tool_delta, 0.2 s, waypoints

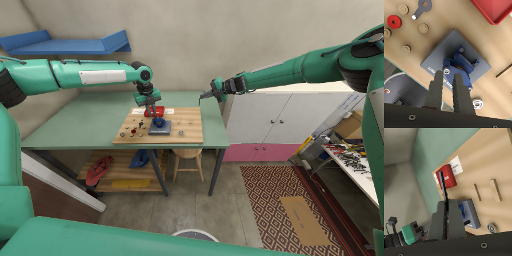R 59 358 620, -81 50 30, 47 87 -16, 4. L -205 408 529, 0 100 0, 83 -1 56, 14. Camera 536, 0 70 72, 100 0 0

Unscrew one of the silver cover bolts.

R500500500500500500496 L496507497500500560500
